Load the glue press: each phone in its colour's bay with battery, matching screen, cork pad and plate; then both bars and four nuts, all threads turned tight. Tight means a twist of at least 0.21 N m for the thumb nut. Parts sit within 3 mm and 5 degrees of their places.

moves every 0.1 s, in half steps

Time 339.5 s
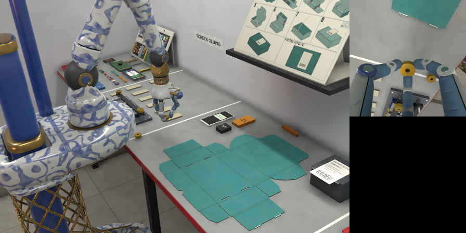C528 R478678591501600501408501461024t500480646i518510646m483510646e455540568

R499498504
hold
hold
Ri490496496m508494496
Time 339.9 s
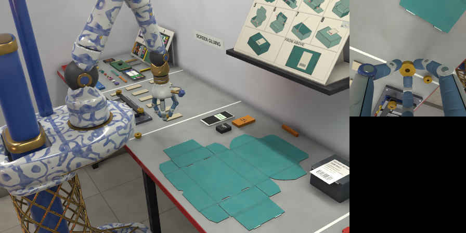C528 R478678591500600501411501455024t500480646i518510646m483510646e455540567

B498504500
B494510500
B490516500
B486521500
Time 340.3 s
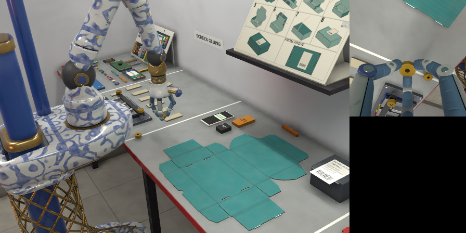C528 R474678593500600501411501455024t500480646i517510646m482509646e452540569

Rt500504498i495498498m506497497 B483526500
B481531500
R498500501 B479534500
Ri495497498 B478536500
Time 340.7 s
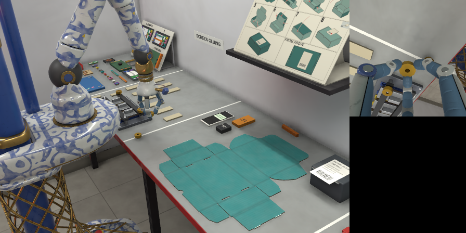C528 R460678601500600501411501455024t500480645i517511646m482510646e438540576

B477536500
B478536500
B479534500
B480531500
